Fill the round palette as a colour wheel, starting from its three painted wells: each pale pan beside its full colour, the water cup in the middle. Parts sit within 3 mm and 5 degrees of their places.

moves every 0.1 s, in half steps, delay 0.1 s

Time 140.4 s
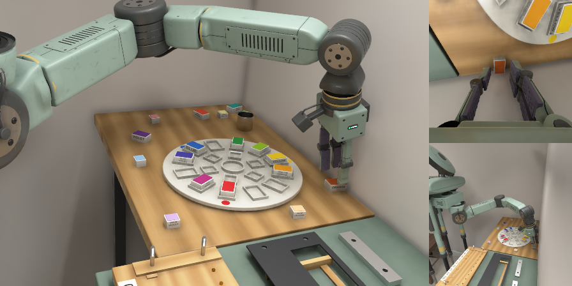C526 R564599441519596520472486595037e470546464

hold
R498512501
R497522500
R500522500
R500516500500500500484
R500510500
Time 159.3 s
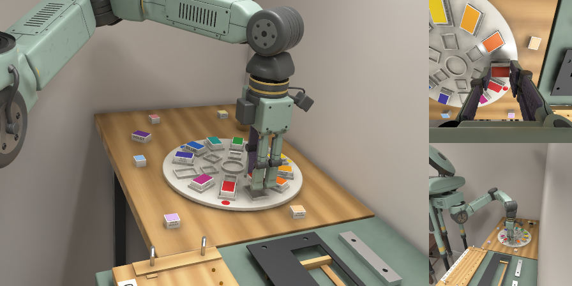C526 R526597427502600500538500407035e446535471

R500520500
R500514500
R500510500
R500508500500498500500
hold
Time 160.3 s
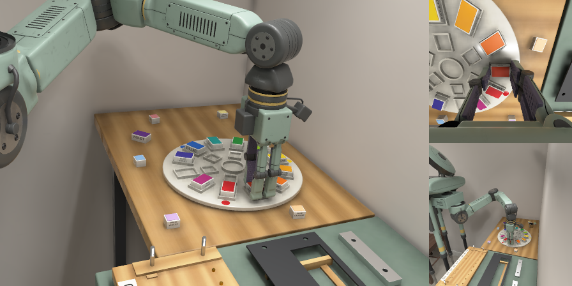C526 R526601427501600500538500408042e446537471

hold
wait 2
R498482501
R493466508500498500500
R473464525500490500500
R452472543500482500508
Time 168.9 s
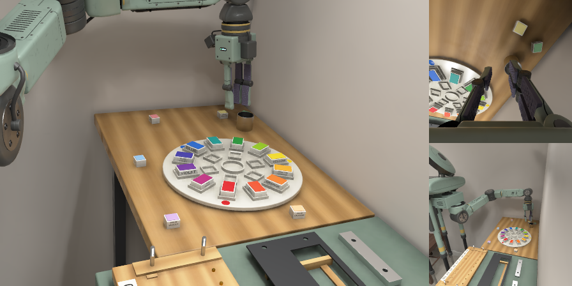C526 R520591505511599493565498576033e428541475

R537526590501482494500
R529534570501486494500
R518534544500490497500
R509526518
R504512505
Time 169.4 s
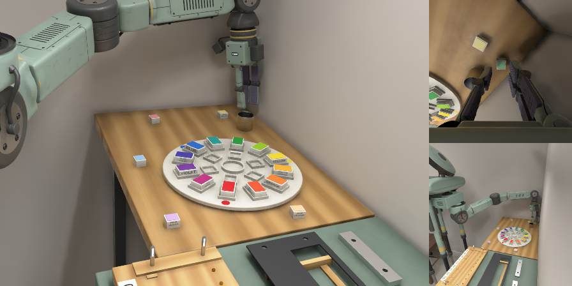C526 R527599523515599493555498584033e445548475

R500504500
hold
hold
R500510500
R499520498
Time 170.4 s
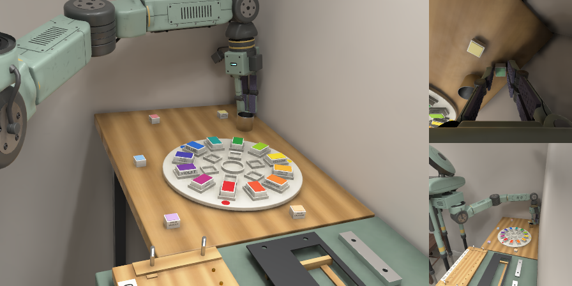C526 R526604523515599495555496584022e443551475

hold
R500470500500500500494
R499442496500502500500
R494434475500512500500
R489450451500524500500
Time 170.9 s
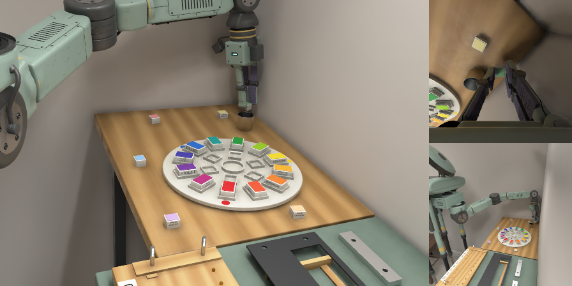C526 R526596522515599494556496583019e443548475

R488470427500538500500
R488484407498550501500
R488494397500556503500
R489500394500558503500
R488502392498558501500
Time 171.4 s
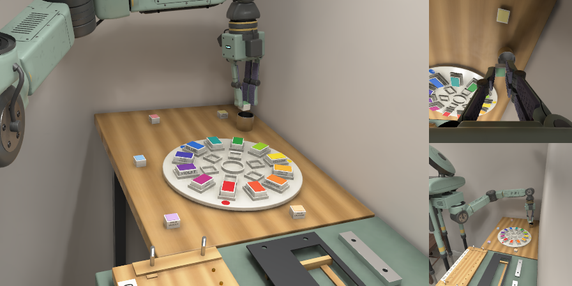C526 R523590500511599490585496553019e433542475

R488502392497556500500e478510504
R485506389498558501500e484514505
R486510393498556501500
R490518408498548501500
R491528424500540500500
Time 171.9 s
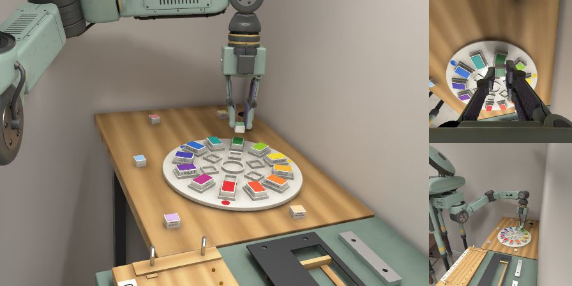C526 R519592471504599487600496503019e427544476

R496528454499524498500
R497518482497510500500
R499510498
R500504500
hold
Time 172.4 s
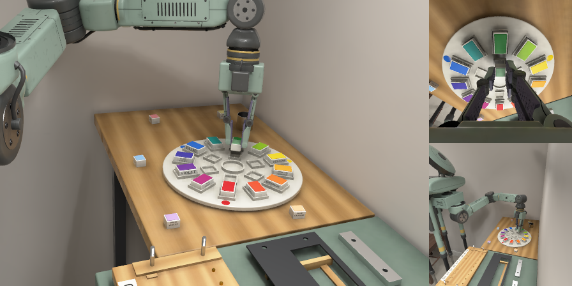C526 R518597463503599485599496488019e427547477

hold
R500510500
R500518500500498500500
R501520502
R501516502
R500512500
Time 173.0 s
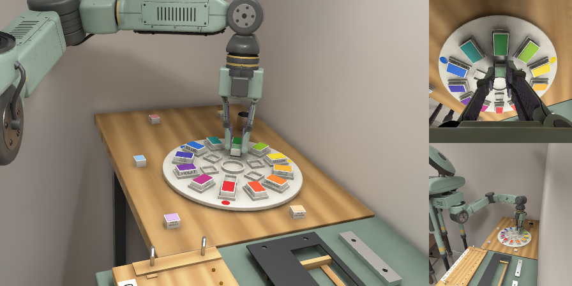C526 R518600463503599485599496489019e427548477

R500508500
hold
hold
R500500500500500500510
R500500500502500499505
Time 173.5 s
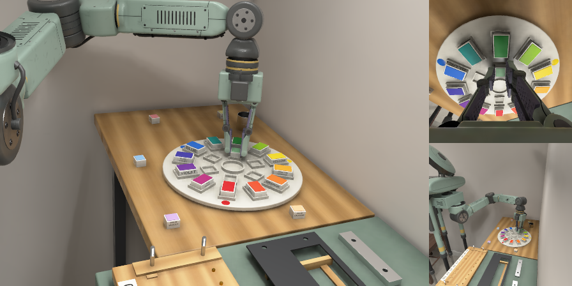C526 R518601463503599485599496489019e427549477

hold
R500500500500500500500
hold
R500500500
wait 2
R500480503
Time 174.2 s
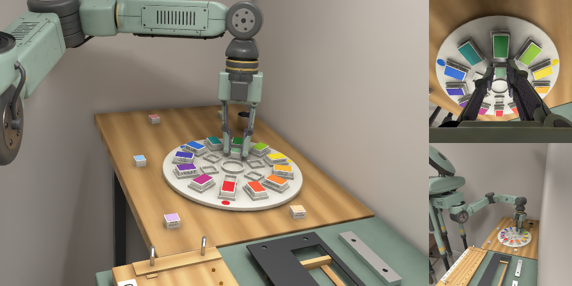C526 R518601463503599486599495489025e427549477

R499460508500504500500
R497458530503516500500
R497466557506528501508
R495480578506540501500
R492490590507546500500
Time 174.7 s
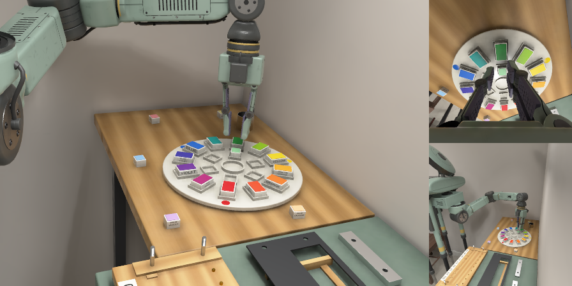C526 R518593470501599487597496477025e428545476

R491498596507548500500
R491500599507550500500
R491502599508550497500
R488502596508550497500
R487506597509550496500
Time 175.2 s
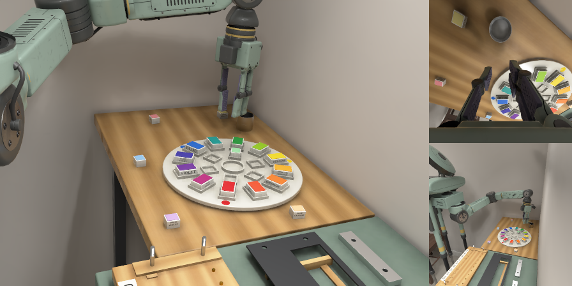C526 R515592495498600493577497437033e431546476

R487514594509548496500
R493526585506542495500
R498534571505536496500
R501532542503522498500
R503524518
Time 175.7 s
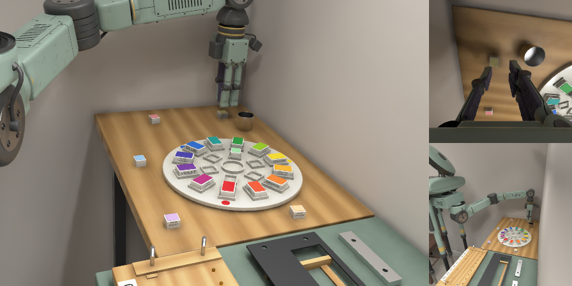C526 R513596519500600498545499411033e435550477

R502512503
R501504502503500500500
hold
R500500500
R500502500
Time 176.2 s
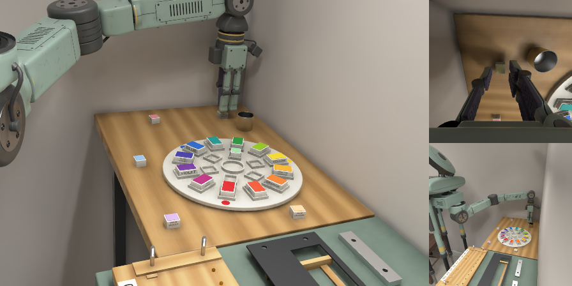C526 R513600521500600500541500409033e435551477

R497510500
R497520500
R497520500
R500516500500500500483
R502510499
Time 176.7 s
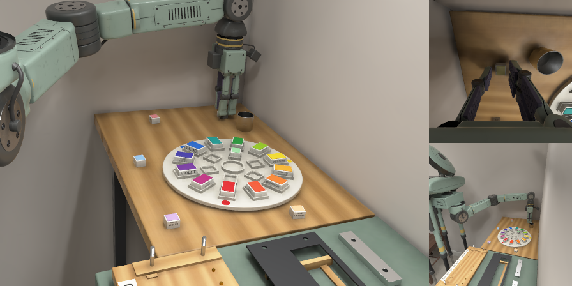C526 R513603521500600500542500409033e434553477

R502506499
hold
hold
hold
hold
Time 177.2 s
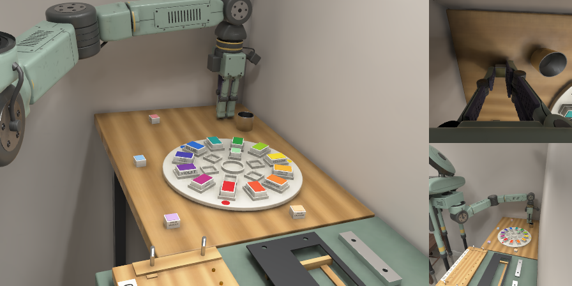C526 R513604521500600500542500409020e434554477

R500500500500500500494
hold
hold
R500470500
R499440496
R501436477
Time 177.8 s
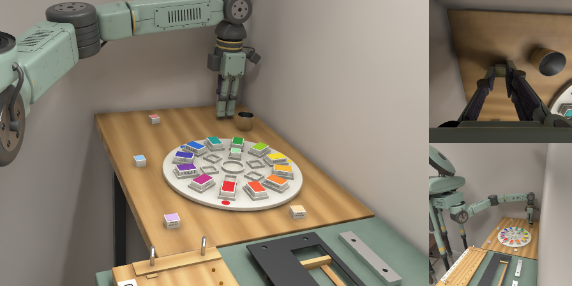C526 R513602521500600500542500409019e434552477

R504452455
R512470432
R521484415500502500500
R526496407e496502501
R527500405497502500500
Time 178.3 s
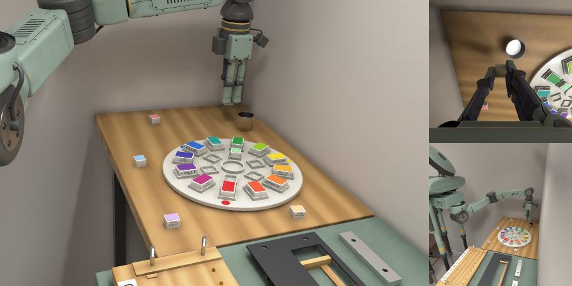C526 R515591507500600501541501409019e431546476

R528502403497502500500
R526500401
R523500403499502498500
R523500403
R522504402
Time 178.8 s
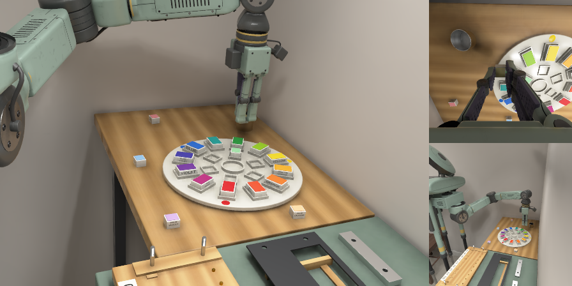C526 R522591480501600501539501408019e433546476

R522510405498502501500
R519520419
R516528431500502500500
R509526458
R504518485
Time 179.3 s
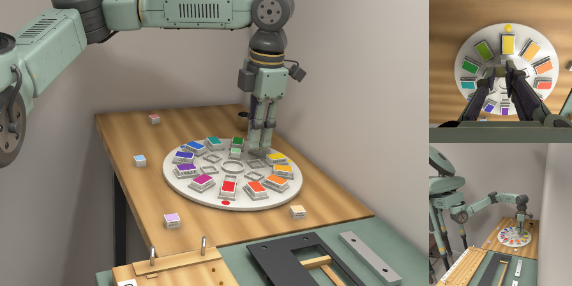C526 R528595457500600501538501408019e440545475

R502510499
R500504500
hold
hold
R500510503499500498500
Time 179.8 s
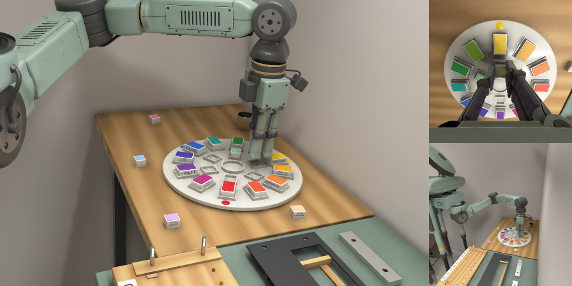C526 R528597454501600501538501407019e440547475

R500518503
R500520500
R500514500
R500510500502500499500
R500506500
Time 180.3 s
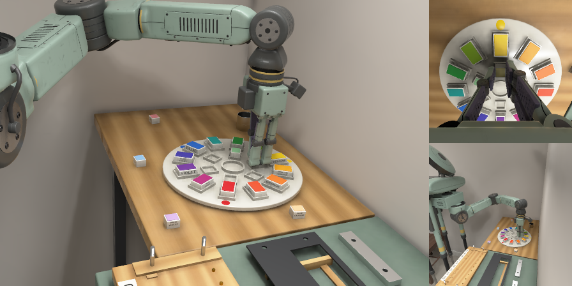C526 R528601455501600500538500407019e440549476

R500504500
hold
hold
R500502500500500500510
R500500500500500500505
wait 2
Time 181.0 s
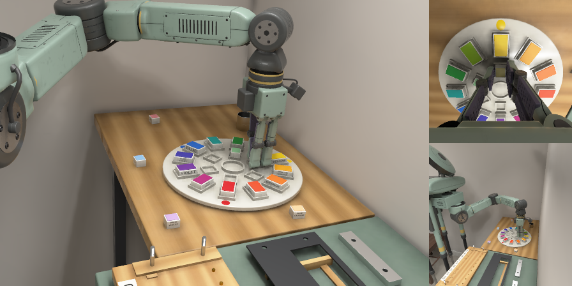C526 R528602455502600501538500408025e440549476

hold
hold
R499482498
R494466492
R480462473e492488499
R463472450498500501508
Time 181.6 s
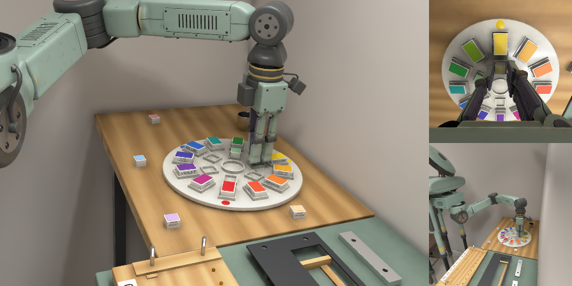C526 R528598454502600501538500408025e439547475

R450484432498502501500
R442492421
R440496415
R439498414
R436500413500502503500
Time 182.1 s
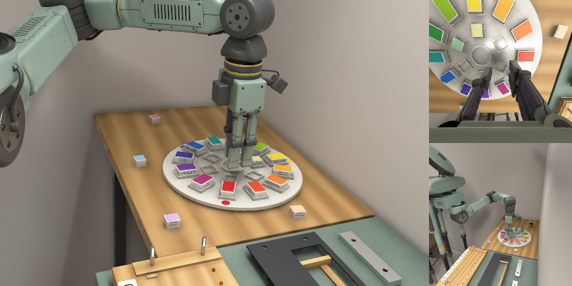C526 R514593436502600501537500407033e433544476

R437502415498502504500
R437506415
R439510418
R447518428498502501500
R458526439
